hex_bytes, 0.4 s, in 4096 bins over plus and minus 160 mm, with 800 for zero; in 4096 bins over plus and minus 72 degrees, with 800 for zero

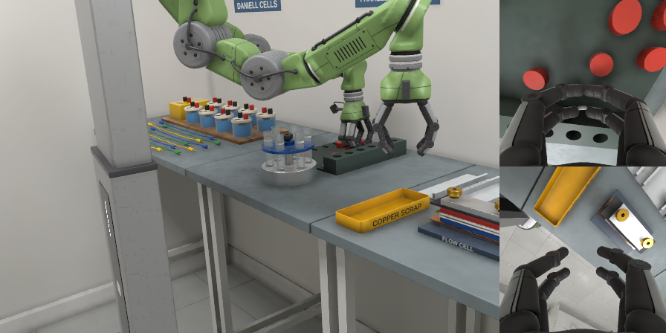R 279 303 1065, 0 100 0, 97 0 -24, 42, tips 19 -28 146, 18 29 146, -18 29 147, -18 -29 147. L 299 479 1708, 4 100 -4, 74 0 67, 0, tips 18 8 130, 18 -5 130, -18 -13 131, -18 13 131. Base. Camera 508, -2 29 96, 100 8 0

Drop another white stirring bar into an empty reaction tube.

800800800800800800AA58008008008008008008008008008008008008396A059B800800800FFF800800800800800800800800800800800800800800800
